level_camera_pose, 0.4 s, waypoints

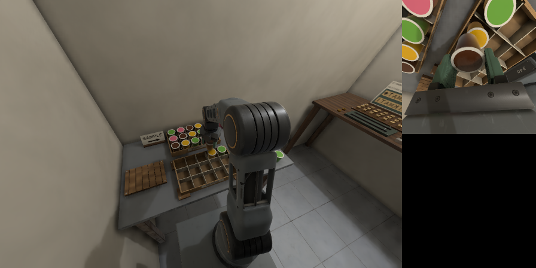R 47 531 485, 1 100 1, 90 0 -43, 50. Camera 662, 0 70 72, 100 0 0
R512633371501600501590500457050

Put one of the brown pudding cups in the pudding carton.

R501640363500600500590500457048
